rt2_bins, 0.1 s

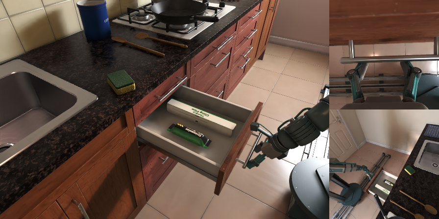R 539 137 16, 40 -22 -89, -48 -88 0, 76. Base. Camera 796 699 714, 10 -76 -65, -99 -11 -3

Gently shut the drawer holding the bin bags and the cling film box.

0 141 121 128 128 128 128 53 128 128 128
